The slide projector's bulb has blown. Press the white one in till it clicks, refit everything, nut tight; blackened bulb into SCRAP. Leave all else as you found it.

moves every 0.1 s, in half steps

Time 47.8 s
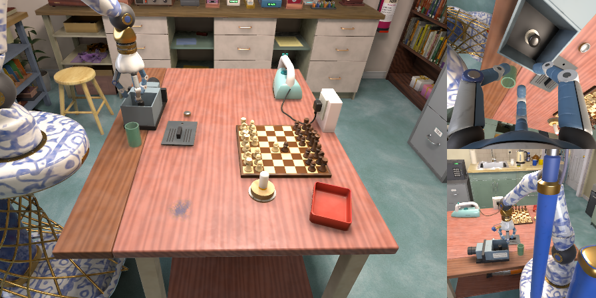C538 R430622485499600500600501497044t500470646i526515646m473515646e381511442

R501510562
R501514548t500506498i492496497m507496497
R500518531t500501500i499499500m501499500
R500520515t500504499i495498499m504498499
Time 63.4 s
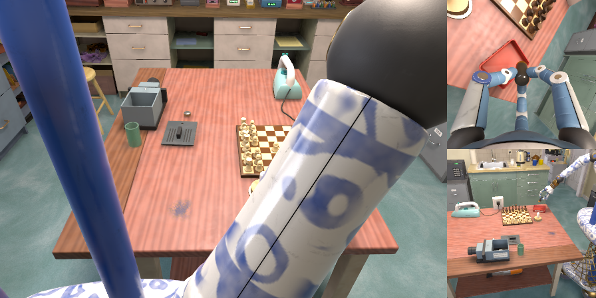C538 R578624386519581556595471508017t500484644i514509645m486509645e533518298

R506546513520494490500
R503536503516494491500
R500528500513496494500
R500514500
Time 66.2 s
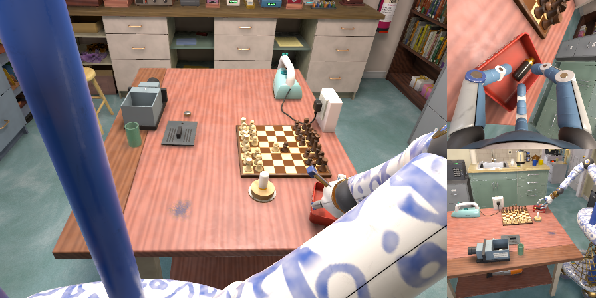C538 R579646386521573565594466508039t500472647i524514647m476514646e558538294

R500496500
R500480500
R500460500498500501500
R498440501487502506500
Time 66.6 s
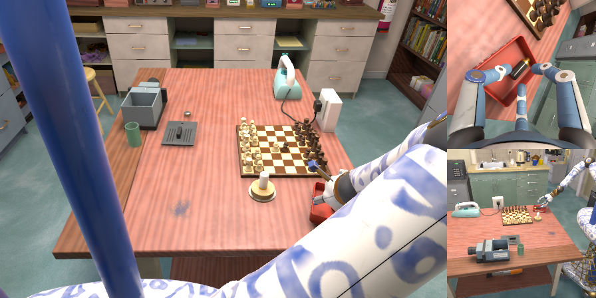C538 R579640386521574564594466508039t500472647i524514647m476514646e555534294

R495424505476506511500
R468424519469506515500e361430574
R442432531465508516500e364454580
R420450541461510515500
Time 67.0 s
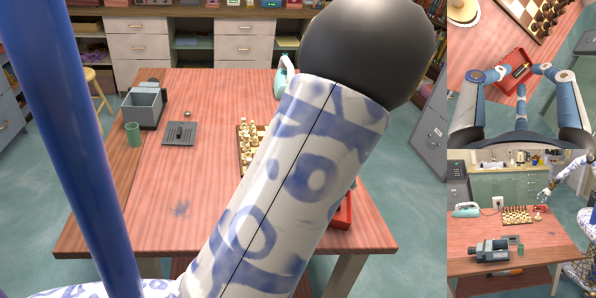C538 R571626390515588545597479510039t500472647i524514647m476514646e530521307

R405474547459510516500
R399492549459510516500
R405500545463510515500
R418502540468508511500
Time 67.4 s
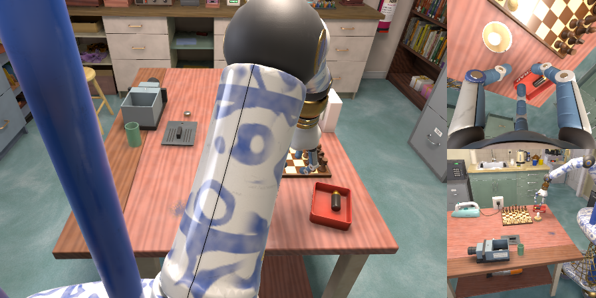C538 R550624399506598517599492506039t500472647i524514647m476514646e515524322

R429506535472506510500
R442512529476506511500
R455520523482504509500
R471524514489502505500
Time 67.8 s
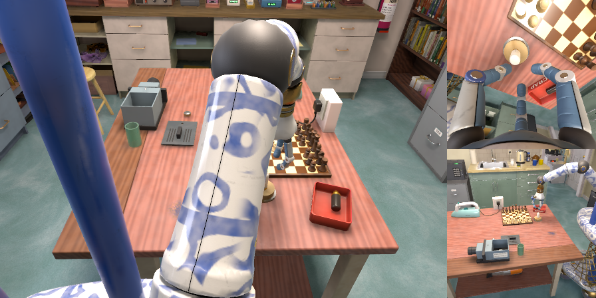C538 R538627405501600501600499503039t500472647i524514647m476514646e512533333

R485526506
R494518502
hold
hold
hold
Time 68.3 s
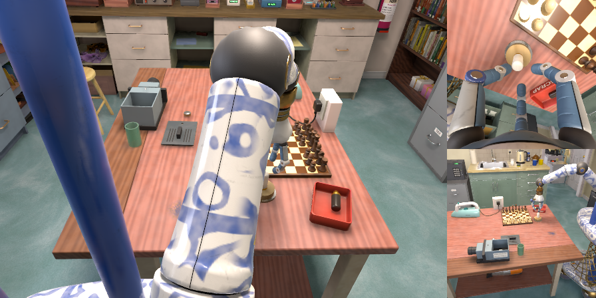C538 R537630405500600500600500503039t500472647i524514647m476514646e511536335

hold
R493516496
R488534493
R490542494
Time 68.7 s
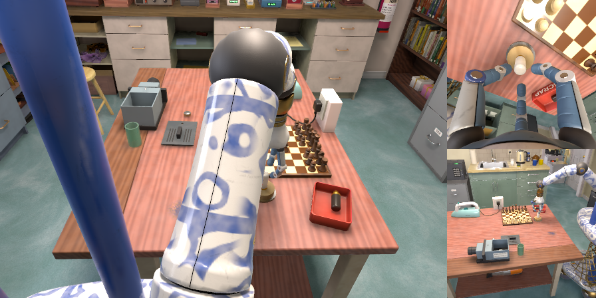C538 R535635404500600500600500503039t500472647i524514647m476514646e511536335

R496540499t500503500i497498500m502499501
R498532501t500509500i492495500m507496501
R500524500t500507500i495497500m505497500
R500512500t500510497i488493495m512493495
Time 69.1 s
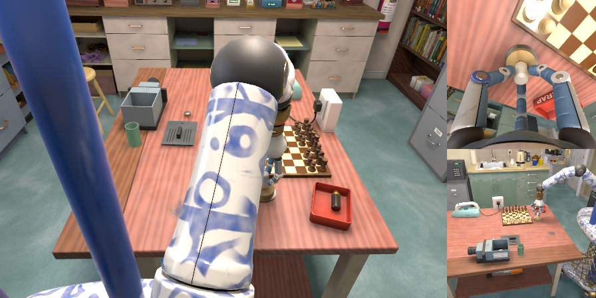C538 R535642404500600500600500503026t500479647i518511647m481511647e511539338

Rt500502500i498499500m503498500
R499500498t500503499i496497499m504498499
Rt500515493i482489490m518490490
Rt500527484i468482475m531482476
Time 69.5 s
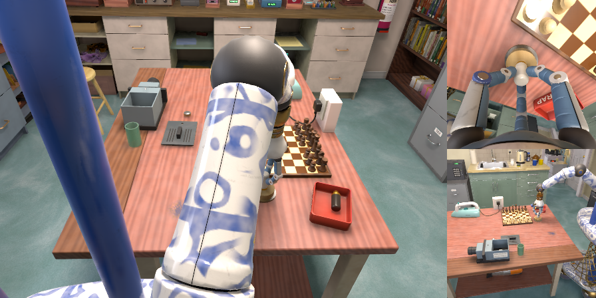C538 R535642404500600500600500503019t500482646i515508646m485509646e511539338

Rt500531480i464480468m536480469
Ri465480469m534480470
Rt500529481
hold
hold
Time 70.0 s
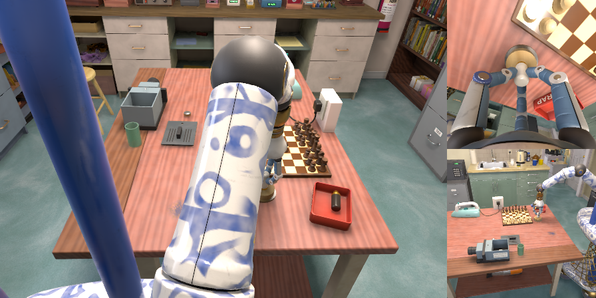C538 R535642404500600500600500503017t500484645i514509645m485509645e511539338

R500484500
R500466500
R500444500
R503428497
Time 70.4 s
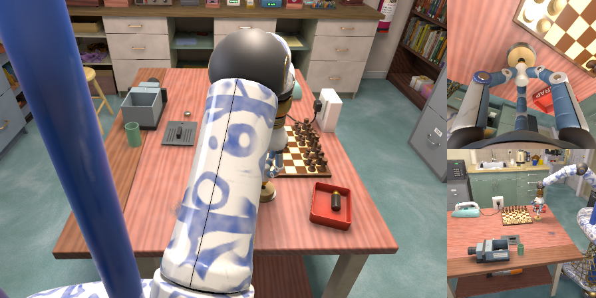C538 R535633404500600500600500503017t500484645i514509645m485509645e511536336

R512410482500502500500
R523404462
R540416437498502501500
R555438414498502501500
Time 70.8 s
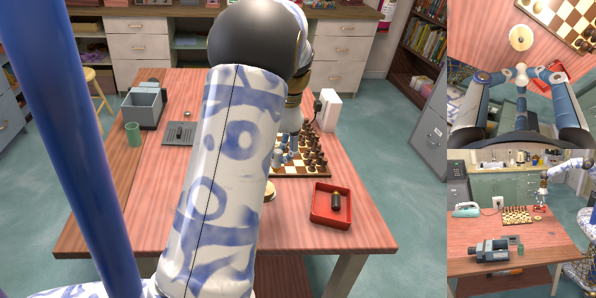C538 R541615394500600500600500502017t500484645i514509645m485509645e511526326

R566462401500504500500
R568478394
R569490391498502501500
R569496391498502501500
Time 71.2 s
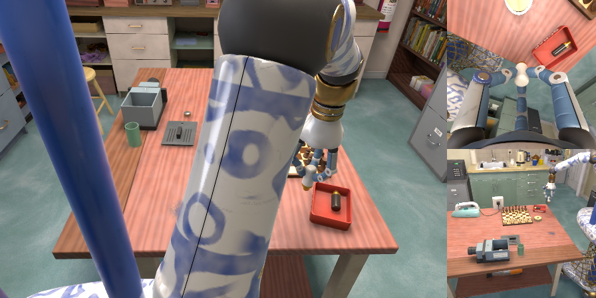C538 R556611372500600501600500500017t500484645i514509645m485509645e514517311

R567498392498504501500
R566500394
R560500404
R555500416498502499500
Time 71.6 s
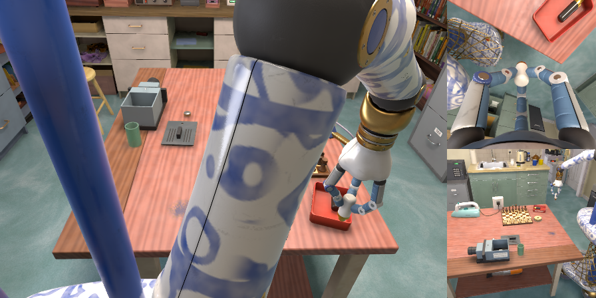C538 R569611350500600501600500498017t500484645i514509645m485509645e516513301

R547500424
R542500434500502500500
R534498445500502500500
R527500455
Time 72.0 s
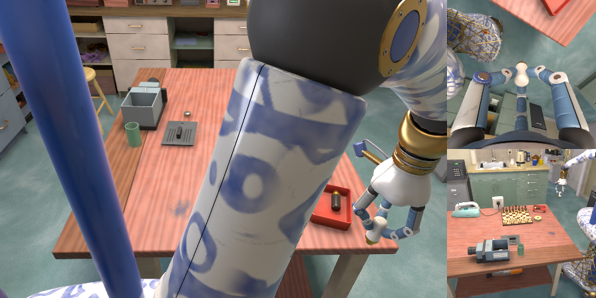C538 R578611337500600501600500497017t500484645i514509645m485509645e518511296

R522500467
R516500477i466478470m534479471
R509498487
hold
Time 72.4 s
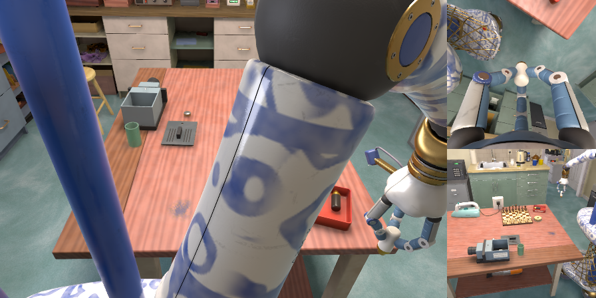C538 R581611332500600500600500497017t500484645i514508645m485509645e519511294

R500500500
hold
hold
B495500500
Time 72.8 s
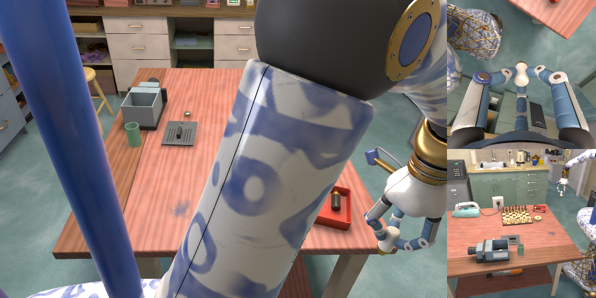C538 R581611332500600500600500497017t500484645i514508645m485509645e519511294

B487500500
B477499500
B469499500
B460499499
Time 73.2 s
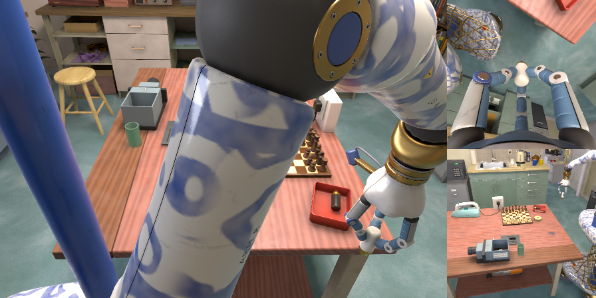C538 R570611332500600500600500497017t500483645i514508645m485509645e510511294

B452499499
B445498499
B440498500
B436498500
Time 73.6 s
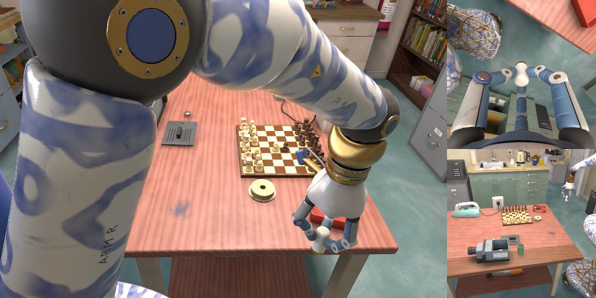C538 R549611332500600500600500496017t500483645i514508645m485509645e488511294

B433498499
B430498499
B429498499
B431498500
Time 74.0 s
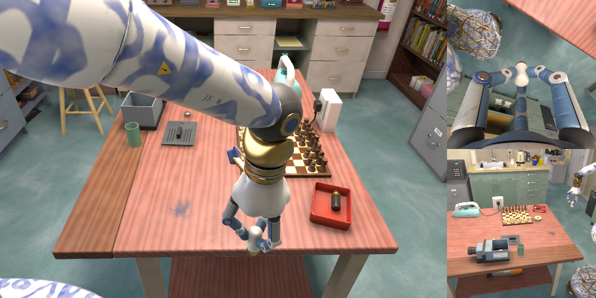C538 R519611331500600500600500496017t500483645i514508645m485509645e458511294

B434498499
B436498499
B440499499
B446499500
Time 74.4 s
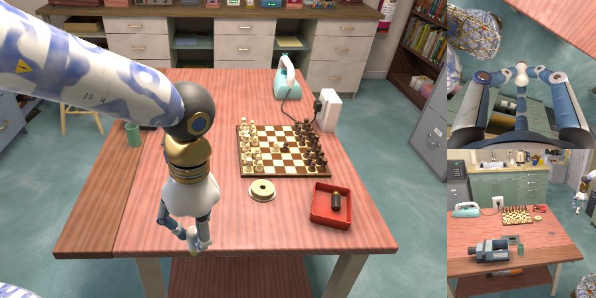C538 R489611331500600500600500496017t500483645i514508645m485509645e430511293

B453499500
B461498500
Rm533478471 B469499499
B478499500
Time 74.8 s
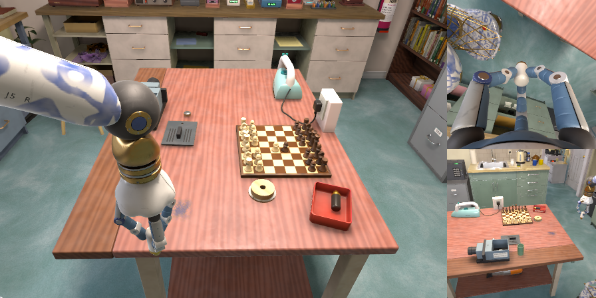C538 R473611331500600500600500496017t500483645i514508645m485509645e413511293

B487500500
hold
B497504500
B493508500
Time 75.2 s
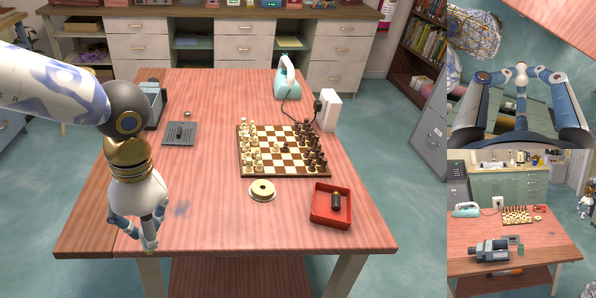C538 R471611331500600500600500496017t500483645i514508645m485508645e409511294

B488513500
B484516500
B480520500
B477524500
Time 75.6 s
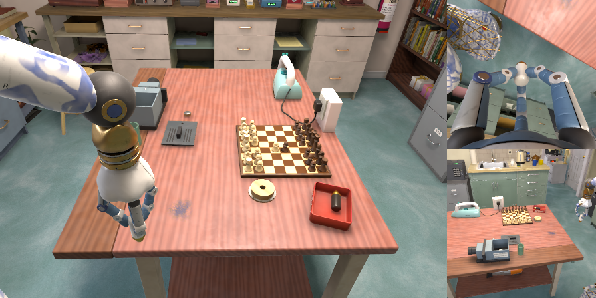C538 R463611340500600500600500496017t500483645i514508645m485508645e403511301

B474528500
B472529501
B470530501
B469532500
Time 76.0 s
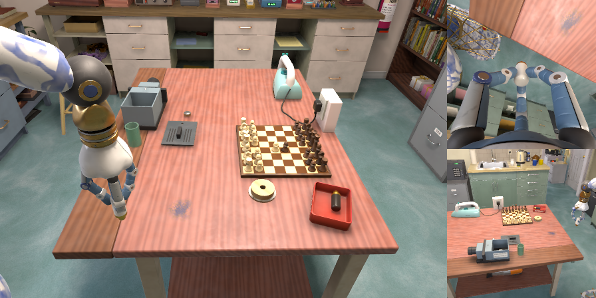C538 R451611353500600500600500496017t500483645i514508645m485508645e391511314

B470532500
B470532500
B471530500
B473528500
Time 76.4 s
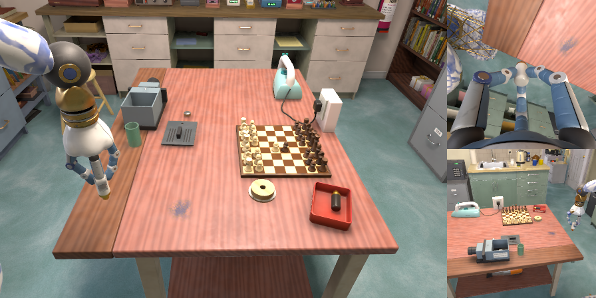C538 R439611367500600500600500496017t500483645i514508645m485508645e379511327

B475526500
B478523500
B481519500
B485515501
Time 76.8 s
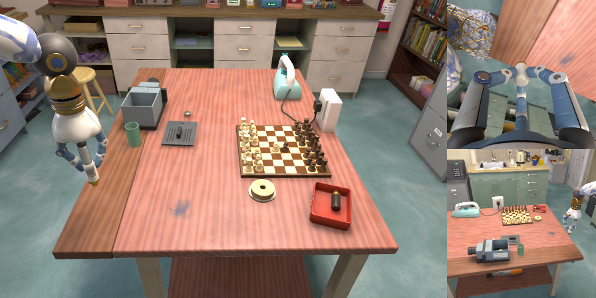C538 R431611376500600500600500496017t500483645i514508645m485508645e369511338

B490511500
B495506500
B498503500
B500504500
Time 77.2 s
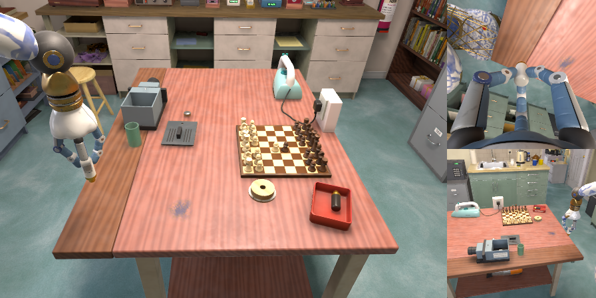C538 R428611379500600500600500496017t500483645i514508645m485508645e366511341

B500508500
B500514500
B500520500
B501525500
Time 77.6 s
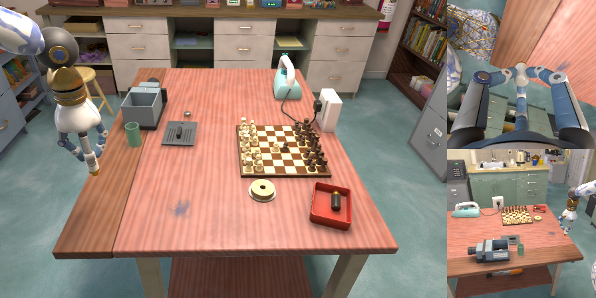C538 R428611386500600500600500496017t500483645i514508645m485508645e366511347

B501528500
B501533500
B501537500
B501541500
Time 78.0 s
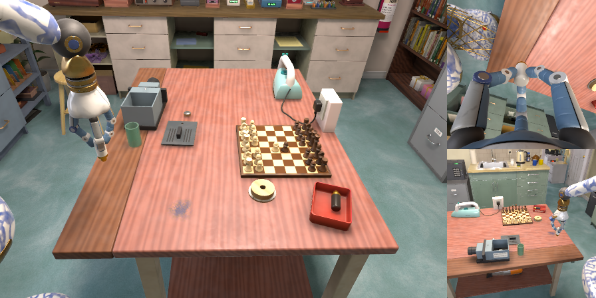C538 R429611400500600500600500496017t500483645i514508645m485508645e367511360

B501544500
B501546500
B501548500
B501551500
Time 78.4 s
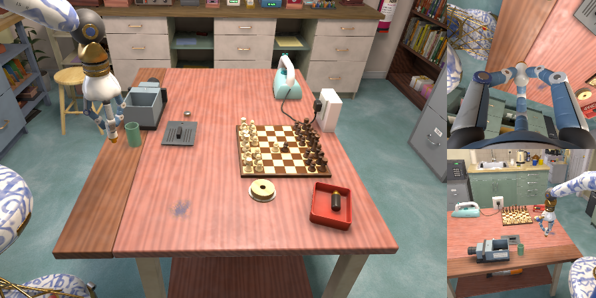C538 R430611418500600500600500496017t500483645i514508645m485508645e368511380

B502553500
B502553500
B501553500
B501553500
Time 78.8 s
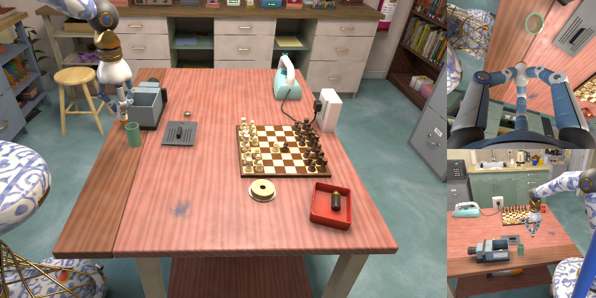C538 R431611443500600500600500496017t500483645i514508645m485508645e369511403

B501552500
B501550501
B501549500
B502547500
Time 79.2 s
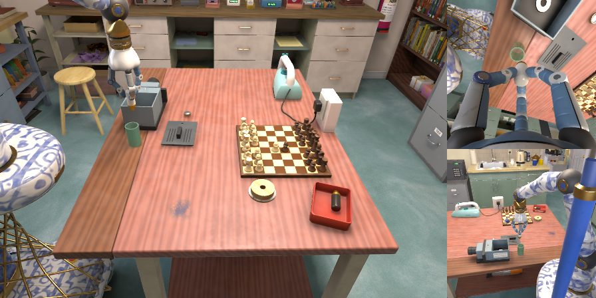C538 R432611465500600500600500496017t500483645i514508645m485508645e370511425

Ri467478470 B502544500
B501540500
B500537500
B501533500
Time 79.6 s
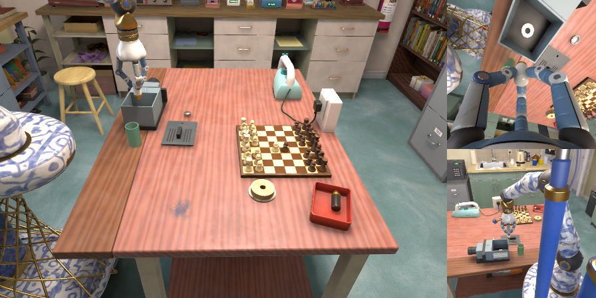C538 R433611482500600500600500496017t500483645i514508645m485508645e371511442

B501529500
B501524500
B500518500
R499498498 B500513500
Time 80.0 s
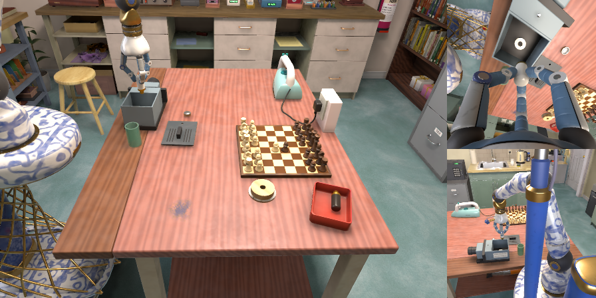C538 R434611492500600500600500496017t500483645i514508645m485508645e372511453

B500509500
hold
hold
hold
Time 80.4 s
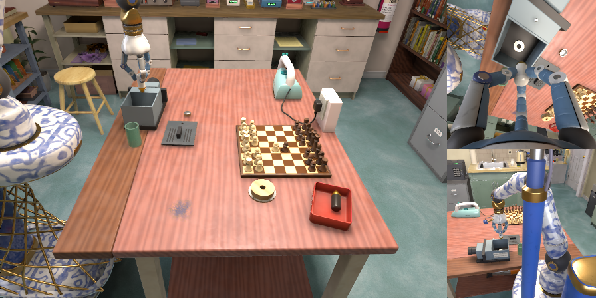C538 R434611493500600500600500496017t500483645i514508645m485508645e372511455

hold
hold
R495516504
R488536508
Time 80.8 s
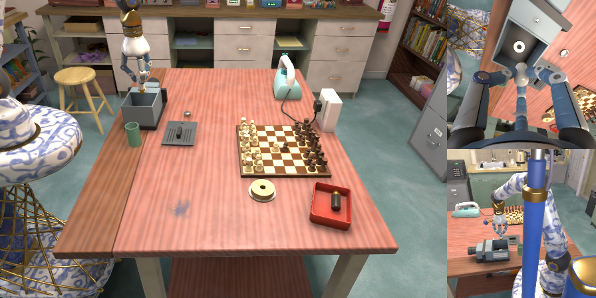C538 R433613494500600500600500496017t500483645i514508645m485508645e372512456

R484556511
R484566511501500502500
R488566508
R493560504
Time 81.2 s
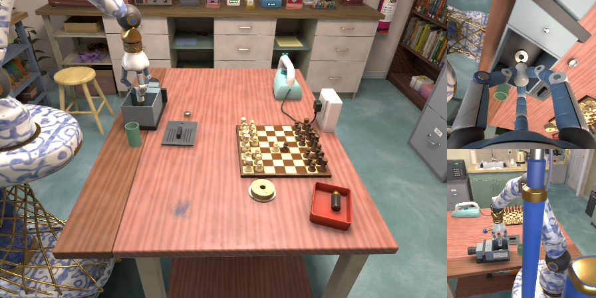C538 R430625496499600500600501496017t500483645i514508645m485508645e376514460

R496552501502500499500
R500542500
R500530500
R500520500
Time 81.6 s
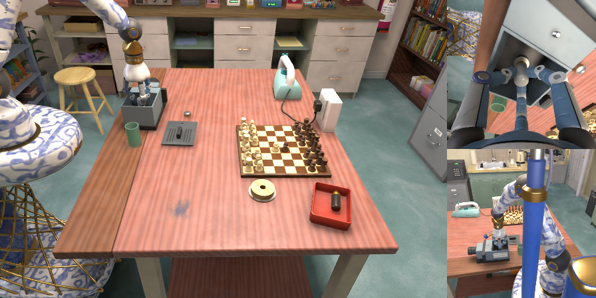C538 R430636496499600501600501496017t500483645i514508645m485508645e380517464

R500510500
hold
hold
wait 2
R500504500
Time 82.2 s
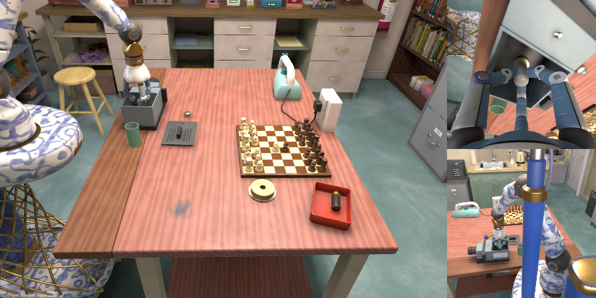C538 R430636496499600501600501496017t500483645i514508645m485508645e380518464

R500510500
R500512500
R500512500
R499512498
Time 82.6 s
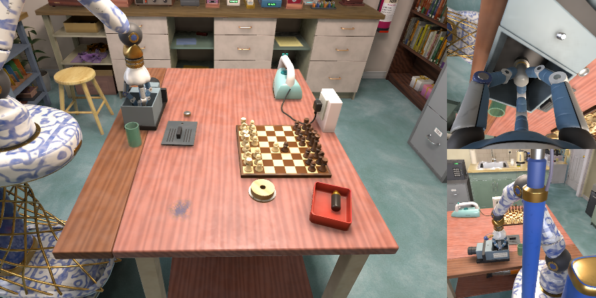C538 R430638496499600501600501496017t500483645i514508645m485508645e381519465

R499516498
R500522500
R500526500i466480470m534480471
R499530498
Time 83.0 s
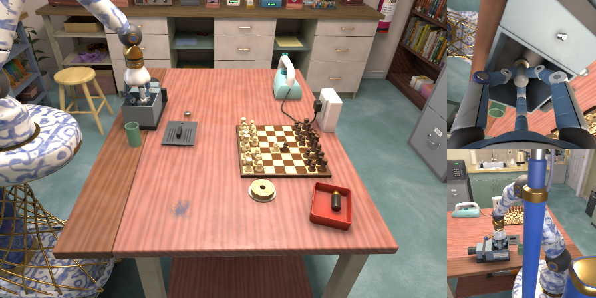C538 R430639496499600501600501496017t500483645i514508644m486508644e382519465

R499532498
R500532500
R500530500
R500520500
R500508500
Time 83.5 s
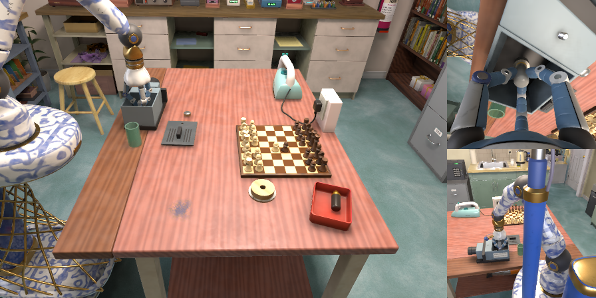C538 R430639496499600501600501496017t500484644i514508644m486509644e382519465

R500502500
R500498500
R500496500
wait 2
Rt500516492i481489488m519489488
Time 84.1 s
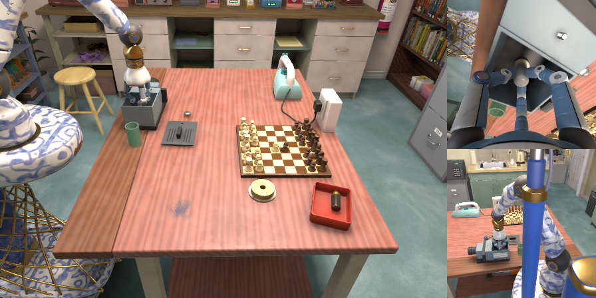C538 R430638496499600501600501496017t500483645i514508644m485509644e381519465

Rt500500499i499500500m501500500
Rt500499500i501500500m499500500
Rt500499500i501500500m499500500
Rt500499499i501500499m499500499
Rt500498499i501501499m499501499
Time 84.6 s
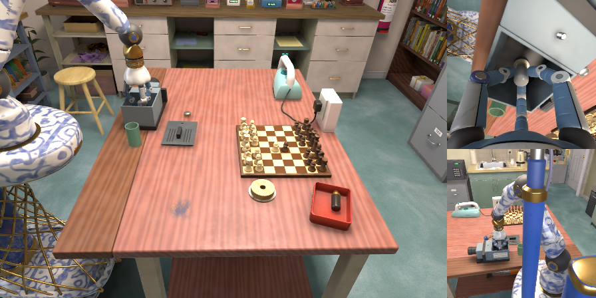C538 R430638496499600501600501496023t500480645i517510645m483510645e381518465

Rt500497499i502501499m498501499
Rt500498500i502501500m498501500
Rt500499501i503501501
Rt500498501i503502501m497502501
R500490500t500497502i504502502m497502502
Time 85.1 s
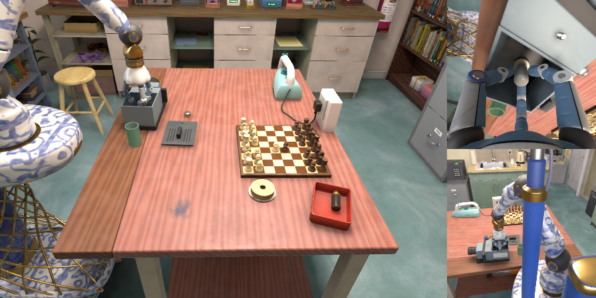C538 R430638496499600501600501496028t500478645i519511645m481511644e381518465

R500468500t500497501m497502502
R500444494t500492501i507504501m493504501
R498426486t500487500i511506500m489506500
R497434461t500487500i511507500m489506500
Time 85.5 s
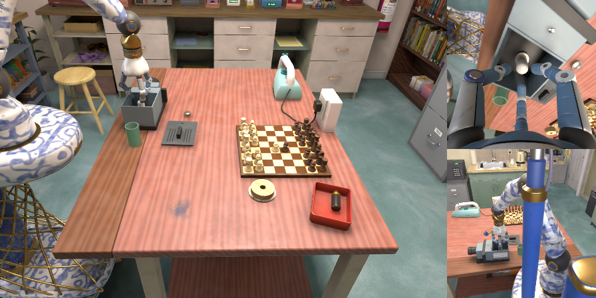C538 R430627495499600501600501496044t500469646i526515646m474515646e376514460

R497460424498500501500
R499482399
R497494395498498501500
R496504405i501500500
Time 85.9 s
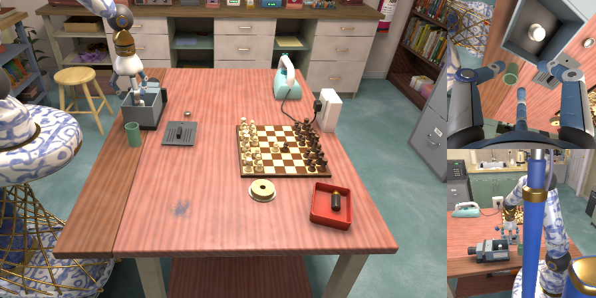C538 R429622476499600501600501497061t500461646i533520646m467519646e371510449

R496512418
R497524438499500498500
R497536461
R499540482498500501500
